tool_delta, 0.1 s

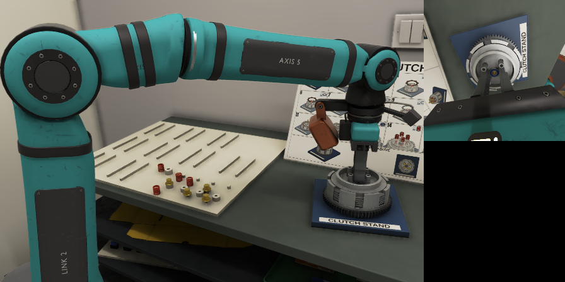R 289 368 694, 0 100 0, -29 0 -96, 21. Camera 1312, -2 37 93, 100 6 0

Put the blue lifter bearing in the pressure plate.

R500500505500500500479
